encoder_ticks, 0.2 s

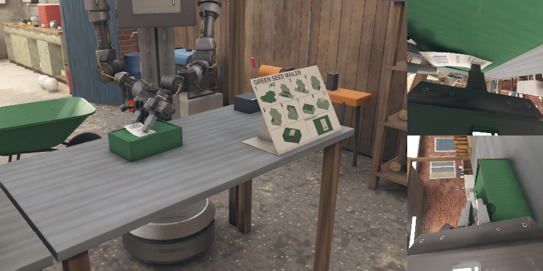R joints 3 0 -56 73 69 -7 -85, 499 -134 100, 95 -27 -18, -22 -14 -97, 13. L joints 23 -8 -26 65 -29 -43 3, 576 -92 95, 42 -57 -71, 81 59 1, 0. Torso joints 927. Base. Camera 1993 -96 574, -93 15 -34, 17 99 -2
2077,2050,1413,2876,2831,1969,1080,13,2308,1959,1747,2791,1718,1561,2086,0,927,0,0,2048

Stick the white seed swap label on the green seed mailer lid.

2073,2059,1410,2899,2834,1962,1068,13,2311,1958,1745,2776,1721,1562,2084,0,927,0,0,2048
